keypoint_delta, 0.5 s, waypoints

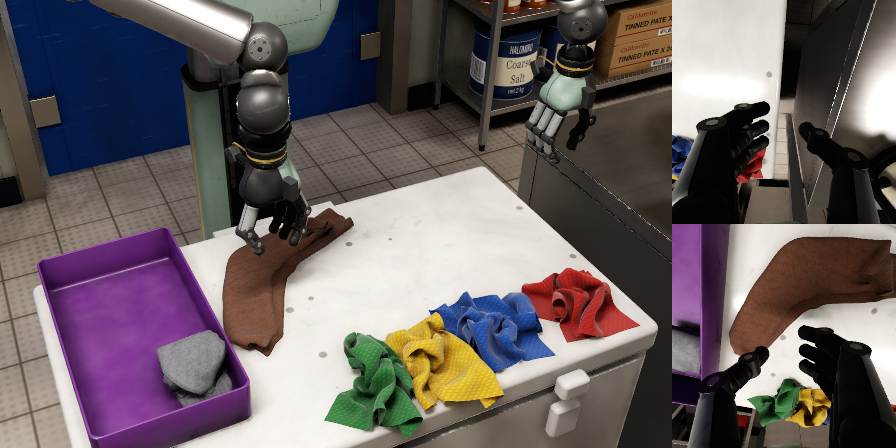R -102 804 1030, 0 100 1, 68 -1 73, 34, tips 0 -27 145, 23 25 147, 0 25 147, -23 25 147. L 392 778 1259, 1 100 1, 90 -1 43, 34, tips 0 26 145, 23 -25 147, 0 -25 147, -23 -25 147. Base. Camera 1780, 0 60 80, 100 0 0

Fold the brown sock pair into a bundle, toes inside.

R475500426526499480473499516t500500500i500500500m500500500r500500500 L500500500496500498504500502t500500500i500500500m500500500r500500500 B500500500
